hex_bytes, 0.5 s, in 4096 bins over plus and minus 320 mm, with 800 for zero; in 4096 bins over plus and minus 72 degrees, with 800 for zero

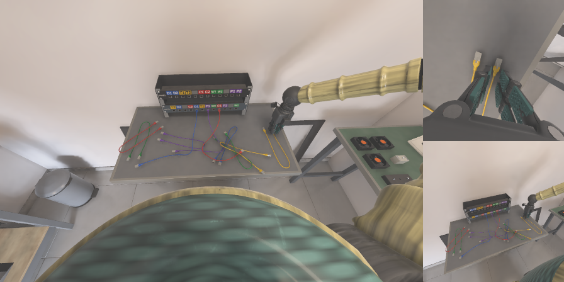R 353 643 551, -1 100 4, 98 1 18, 20. Base. Head -3 54. Camera 674, 0 81 59, 100 0 0

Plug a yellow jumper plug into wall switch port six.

8037F584A7F47F8801FFF800800800800800
